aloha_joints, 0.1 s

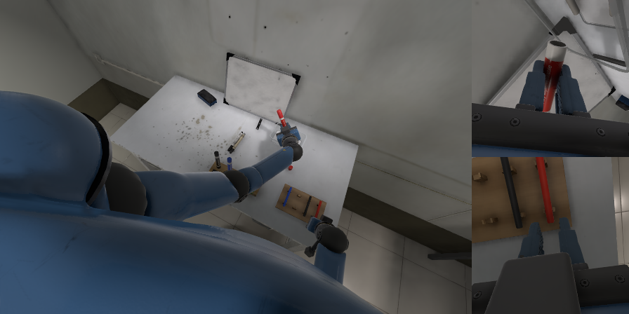R joints -3 -29 122 -3 -69 8, 351 -214 804, 42 -3 -91, -7 -100 0, 24. L joints -28 30 46 -68 -45 114, 724 38 856, 85 29 -43, -48 76 -44, 19. Torso joints 695. Base. Camera 90 26 1604, 45 19 -87, 40 -92 0
[-0.491, 0.532, 0.794, -1.181, -0.794, 1.983, 0.20, -0.050, -0.504, 2.135, -0.057, -1.198, 0.133, 0.25, 0.695, 0.000, 0.000, 0.000]

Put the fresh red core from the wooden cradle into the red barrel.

[-0.491, 0.532, 0.795, -1.181, -0.794, 1.983, 0.00, -0.045, -0.489, 2.074, -0.056, -1.151, 0.130, 0.25, 0.695, 0.000, 0.000, 0.000]
